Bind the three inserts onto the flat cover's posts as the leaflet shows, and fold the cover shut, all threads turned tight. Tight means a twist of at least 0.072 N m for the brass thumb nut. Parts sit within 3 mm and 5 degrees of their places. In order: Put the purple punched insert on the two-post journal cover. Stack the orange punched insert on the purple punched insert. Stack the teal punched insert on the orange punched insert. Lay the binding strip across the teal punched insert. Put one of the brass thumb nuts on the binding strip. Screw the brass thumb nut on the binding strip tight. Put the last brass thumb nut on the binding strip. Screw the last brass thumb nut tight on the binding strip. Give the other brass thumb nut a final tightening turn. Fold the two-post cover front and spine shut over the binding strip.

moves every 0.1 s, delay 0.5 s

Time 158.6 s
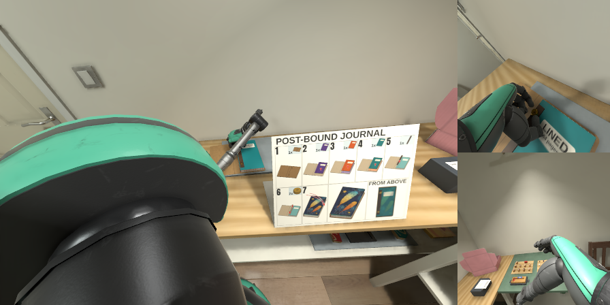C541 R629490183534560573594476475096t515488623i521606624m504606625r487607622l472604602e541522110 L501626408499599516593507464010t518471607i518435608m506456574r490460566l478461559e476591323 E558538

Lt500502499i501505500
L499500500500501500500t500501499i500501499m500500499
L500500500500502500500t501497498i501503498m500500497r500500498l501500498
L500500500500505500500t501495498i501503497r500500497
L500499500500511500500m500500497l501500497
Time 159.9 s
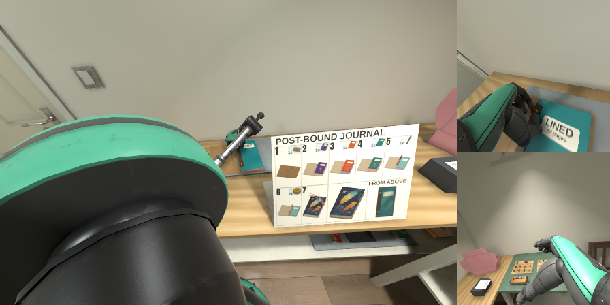C541 R629490183534560573594476475096t515488623i521606624m504606625r487607622l472604602e541522110 L501626408504599515573507432003t518467606i518442607m507456569r490460562l479460556e462593319 E558538

L501500501500549499500
L500499501500546499500m500499499r500499499l500499499
L501500501500546499500
L502500502500548499500
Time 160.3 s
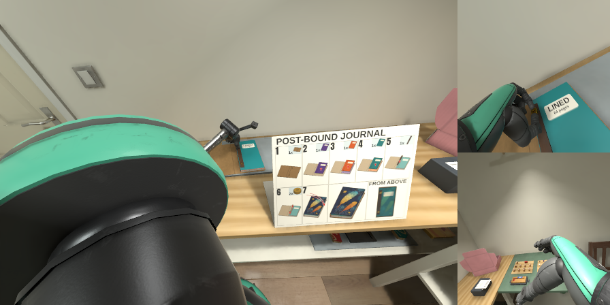C541 R629490183534560573594476475096t515488623i521606624m504606625r487607622l472604602e541522110 L501626409513599505493506400002t518466606i518442608m507456565r490460558l479460553e437585317 E558538

L502499501500543498500t500497498i501504498
L501498501501527498500t500499500i500501500
L500498500501511499500t500501500i500499500m500501500
L499498499500500500500t500502500i500498500
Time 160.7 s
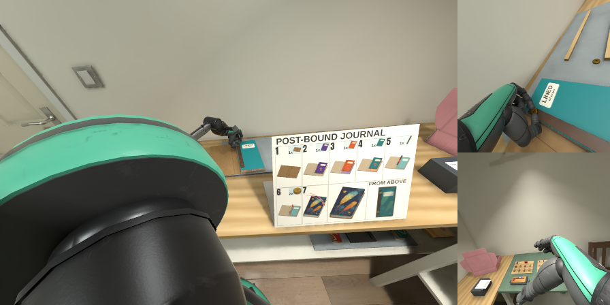C541 R629490183534560573594476475096t515488623i521606624m504606625r487607622l472604602e541522110 L502626408513599494429505429003t518466606i518442608m507455563r490459557l478459551e435574326 E558538

L499499499499488500500t500503500i500497500
L499500499499468501500t500503500i500497500e475515477
L498500499499453501500i499495500m500500503r500501502l500501501e474525466
L497498500500450500500t499501500i499497500m500500506r500503503l501503503
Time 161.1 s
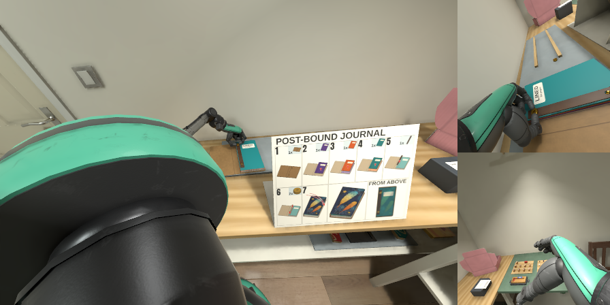C541 R629490183534560573594476475096t515488623i521606624m504606625r487607622l472604602e541522110 L502626408510599489405507471003t518467607i518442608m507455563r490458557l478458551e444572333 E558538

L498498500501451499500m500499507r500501506l501502505e490519474
L500500498501451500500m500500506l500501503
L500500499501449500500m500501505r500500503l500500502
L500500500501447500500m500501504r500500502l500500502
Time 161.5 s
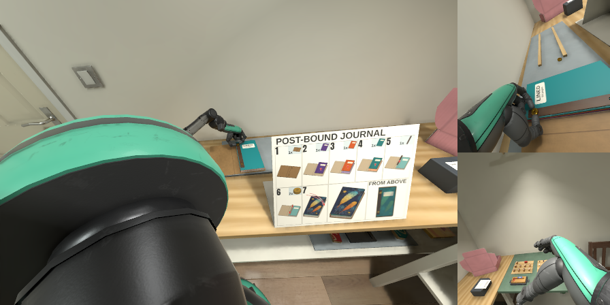C541 R629490183534560573594476475096t515488623i521606624m504606625r487607622l472604602e541522110 L502626408512599491417505445008t518470607i518438608m507456563r490458557l478458551e437577325 E558538

L500500499500445501500r500500502
L501499498500445501500r500500502
L501499498500445501500r500500502l500500502
L502500499499445501500
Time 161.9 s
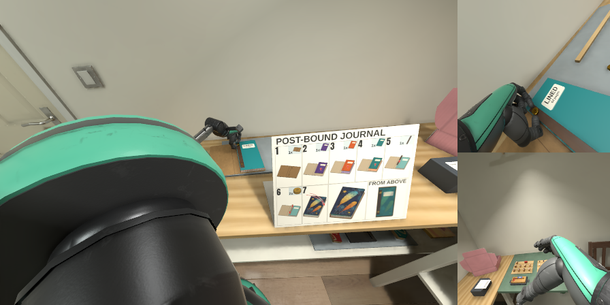C541 R629490183534560573594476475096t515488623i521606624m504606625r487607622l472604602e541522110 L501626408515599502474506404010t518471607i518436608m507456571r490460562l478461555e437586316 E558538

L502500499499447501500
L502500499500462501500l501500501
L502501499500479502500
L501501499499491501500
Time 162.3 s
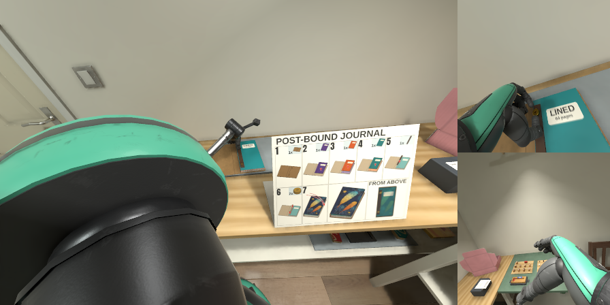C541 R629490183534560573594476475096t515488623i521606624m504606625r487607622l472604602e541522110 L501626408510599512542506409009t518471607i518436608m507457574r491460564l478461557e451593315 E558538

hold
L499500500
hold
hold
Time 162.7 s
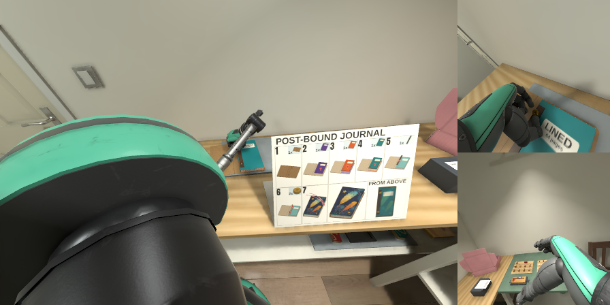C541 R629490183534560573594476475096t515488623i521606624m504606625r487607622l472604602e541522110 L500626408500599516590506458010t517471607i518436608m507457574r491460566l479461559e474592321 E558538

L500500500
Lt500495500i501505500
L500500501
Lt500500499i501505500
L500500501i500501499
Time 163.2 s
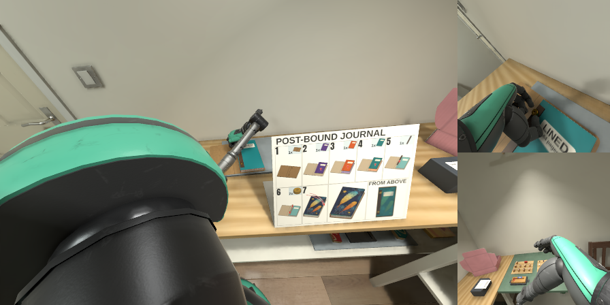C541 R629490183534560573594476475096t515488623i521606624m504606625r487607622l472604602e541522110 L501626408498599515593507465009t517471607i518436608m507457574r491460566l479461559e477591322 E558538

L500500501500501500500t501499499i500502499m500500499
L500499500500502500500t501495498i501504497m500500497r500500497l500500498
L500499500500503500500t501493498i501505497
L500500500500506500500m500500497l501500497
L499500500500517500500t500494498i500505498m500500497r500500497l501500497e477505495
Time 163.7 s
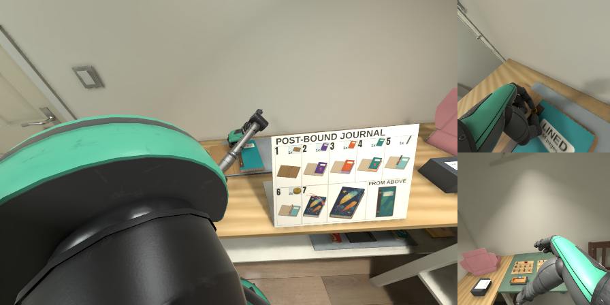C541 R629490183534560573594476475096t515488623i521606624m504606625r487607622l472604602e541522110 L501626408498599515593507465004t517468607i518440608m507457574r491460566l479461559e477591322 E558538

L498500501500535500500m500500497
L498500502500548500500m500500497r499500497l500500498
L499500501500553500500i501506498m500500497r499500497l500500498
L499500501501554500500e442492489
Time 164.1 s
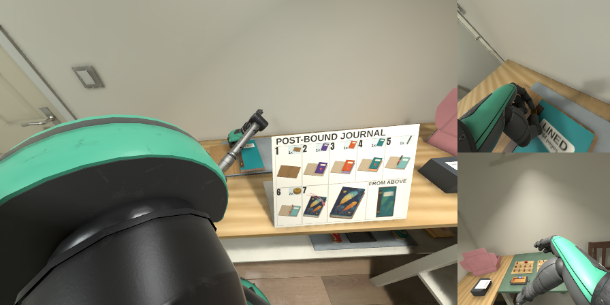C541 R629490183534560573594476475096t515488623i521606624m504606625r487607622l472604602e541522110 L501626408499599515592507462003t518467606i519442607m507457571r491460563l479461557e476591322 E558538

L500500501501555499500m500500497r500499497l500499498
L500500501500554499500
L501500501500553499500
L501500501500551499500m500499498r500499499l500499499
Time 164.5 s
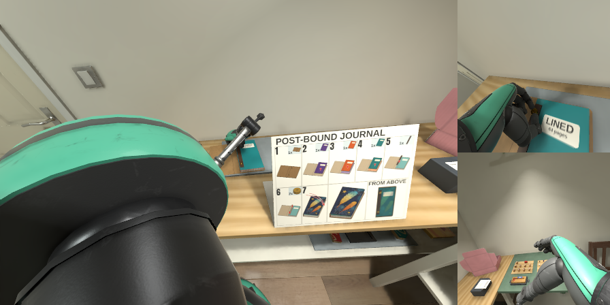C541 R629490183534560573594476475096t515488623i521606624m504606625r487607622l472604602e541522110 L501626409505599514567507426002t518467606i518442607m507457568r491460561l479461555e461594318 E558538

L501500501500549499500
L501500501501548499500
L501500501501548499500r500498499l500499499
L502500501500547499500t500496498i501505497r500499499
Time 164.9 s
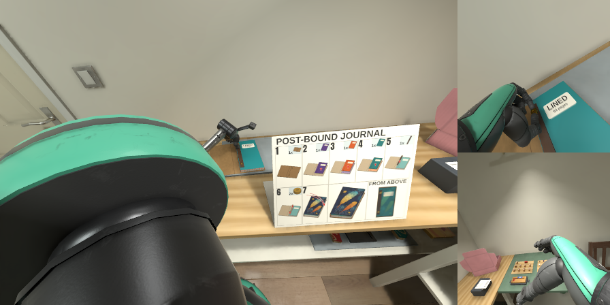C541 R629490183534560573594476475096t515488623i521606624m504606625r487607622l472604602e541522110 L501626409513599505494506400002t518466606i518441608m507456565r490460558l479460552e440588316 E558538

L502499500500535499500t500498499i500502499
L501498500501519499500t500501500i500499500r500501501l500501501
L500498500501505500500r500501501
L499498500500496500500t500502501i500498500
